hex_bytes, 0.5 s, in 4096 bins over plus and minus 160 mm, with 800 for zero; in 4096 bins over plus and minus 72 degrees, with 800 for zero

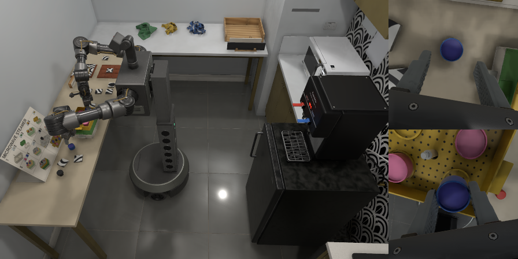R -764 1363 1374, -13 99 -7, -46 0 89, 41. L -849 1423 1144, -29 95 4, 13 0 99, 58. Base. Camera 1522, 0 76 65, 100 0 0

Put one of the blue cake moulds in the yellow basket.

7A880C9DA800800800AA1800800800800800800794800800800
